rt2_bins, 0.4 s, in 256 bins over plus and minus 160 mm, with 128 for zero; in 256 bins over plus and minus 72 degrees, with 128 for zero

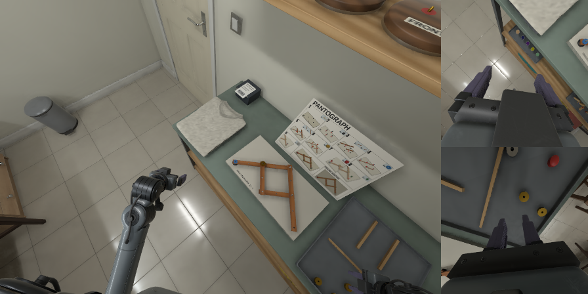R 153 -505 100, 0 0 -100, -100 5 0, 34. L 369 260 157, 47 2 -88, 1 -100 -2, 94. Base. Camera 220 14 860, 42 10 -90, 23 -97 0

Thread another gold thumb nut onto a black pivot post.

0 105 106 114 128 128 147 162 128 128 128 128 128 128 0 128 128 128
